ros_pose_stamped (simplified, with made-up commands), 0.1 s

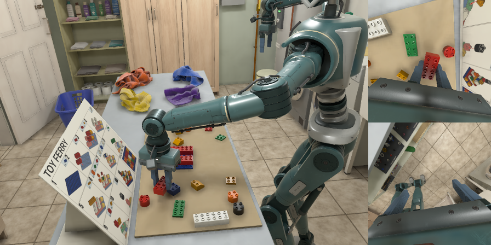R 346 -333 249, 0 0 -100, 0 -100 0, 110. L 335 646 70, 1 0 -100, 98 18 1, 31. Base. Camera -108 1189 644, 48 -74 -47, -85 -52 -5
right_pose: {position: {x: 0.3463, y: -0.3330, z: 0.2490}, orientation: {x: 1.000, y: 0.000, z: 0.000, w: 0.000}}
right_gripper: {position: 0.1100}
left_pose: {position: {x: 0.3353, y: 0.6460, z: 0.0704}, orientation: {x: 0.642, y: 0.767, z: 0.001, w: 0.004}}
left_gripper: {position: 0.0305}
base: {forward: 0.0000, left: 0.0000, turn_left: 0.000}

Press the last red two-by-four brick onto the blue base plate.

left_pose: {position: {x: 0.3485, y: 0.6256, z: 0.0712}, orientation: {x: 0.706, y: 0.708, z: 0.001, w: 0.004}}
left_gripper: {position: 0.0204}
base: {forward: -0.0001, left: 0.0001, turn_left: 0.000}
